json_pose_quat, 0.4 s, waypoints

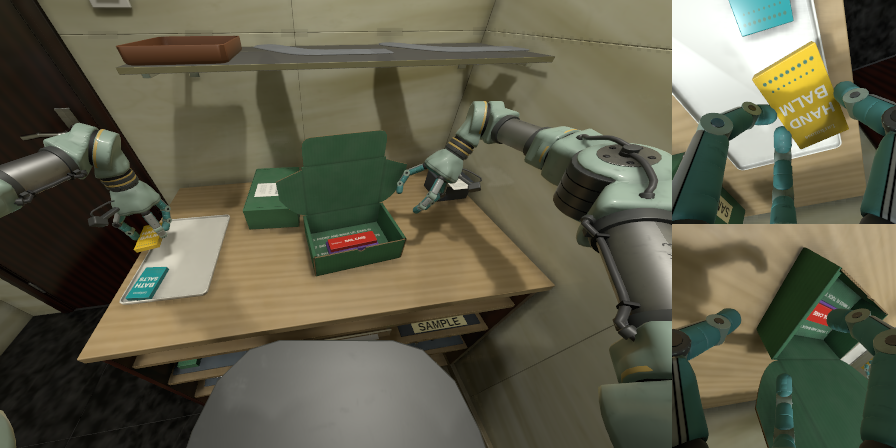R 614 -219 130, -15 49 -86, -25 82 51, 86, tips 0 -51 146, 44 26 146, -44 25 146. L 546 482 79, 0 0 -100, -31 95 0, 43, tips 0 57 146, 12 -9 145, -13 -9 145. Base. Head 0 43. Camera 109 1 517, 73 0 -69, 0 -100 0
{"right": {"position": [0.614, -0.219, 0.130], "rotation": [0.042, 0.143, -0.953, -0.263], "gripper": 0.086, "thumb": [0.000, -0.051, 0.146], "index": [0.044, 0.026, 0.146], "middle": [-0.044, 0.025, 0.146]}, "left": {"position": [0.546, 0.482, 0.079], "rotation": [0.002, -0.155, 0.988, 0.000], "gripper": 0.043, "thumb": [0.000, 0.057, 0.146], "index": [0.012, -0.009, 0.145], "middle": [-0.013, -0.009, 0.145]}, "base": [0.000, 0.000, 0.000], "head": [0.001, 0.751]}

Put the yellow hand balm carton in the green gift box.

{"right": {"position": [0.614, -0.218, 0.129]}, "left": {"position": [0.546, 0.480, 0.088], "rotation": [0.002, -0.156, 0.988, 0.000], "gripper": 0.028, "thumb": [0.000, 0.048, 0.146], "index": [0.013, -0.004, 0.144], "middle": [-0.013, -0.003, 0.144]}}
